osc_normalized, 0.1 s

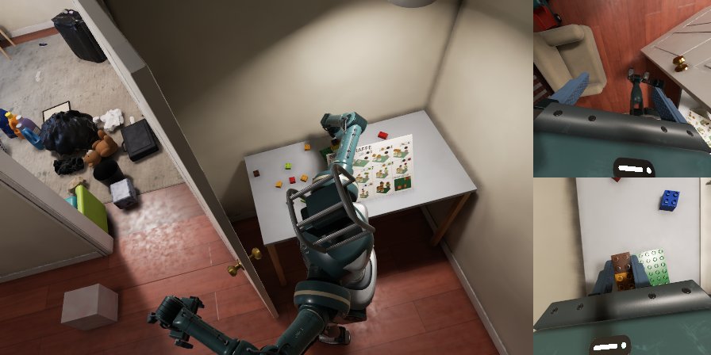R 45 -769 88, -41 -25 -88, -52 85 0, 30. L 431 371 489, 0 0 -100, 0 -100 0, 110. Base. Camera -1 508 1625, 23 -52 -82, -97 -20 -14

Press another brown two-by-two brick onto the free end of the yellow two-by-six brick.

[0.006, 0.002, 0.031, -0.004, 0.000, 0.000, 1.00, 0.000, 0.000, 0.000, 0.000, 0.000, 0.000, -1.00, 0.000, 0.000, 0.000]
